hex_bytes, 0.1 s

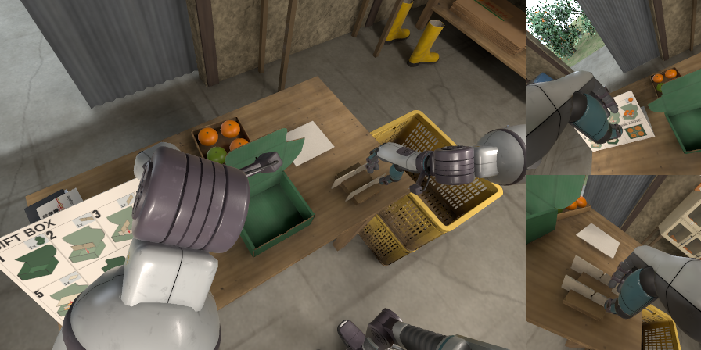R 401 820 472, -2 100 4, -52 -4 86, 26, tips 21 35 154, 30 81 155, 6 81 154. L -113 472 214, 0 100 0, 66 0 -75, 26, tips 21 -34 154, 30 -81 155, 6 -81 154. Base. Camera 910, 4 87 49, 100 -5 0

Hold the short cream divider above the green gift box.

802802866800800800C8D800800800800800800800800800800800800800800800C83800800800800800800800800800800800800
